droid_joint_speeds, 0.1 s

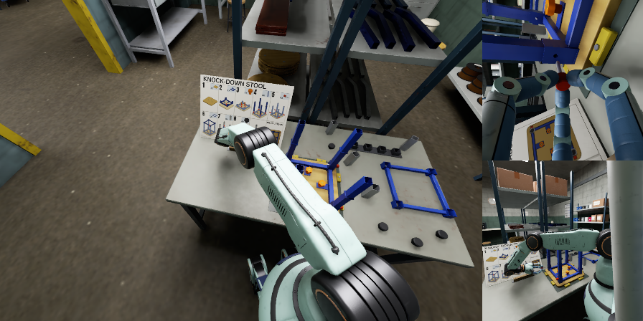R joints -14 79 51 -54 98 -15, 510 -64 66, -32 -89 -32, 40 18 -90, 11, tips 0 -13 146, 12 7 146, -12 6 146. Torso joints 267. Base. Camera 42 195 783, 54 -12 -84, -21 -98 0

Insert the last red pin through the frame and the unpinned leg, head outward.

[0.00, 0.24, -0.35, -0.07, 0.24, -0.24, 1.00, 0.000, 0.000, 0.000, 0.000, 0.000, 0.000, 0.000, 0.000, 0.000, 0.000, 0.000, 0.000, 0.00]
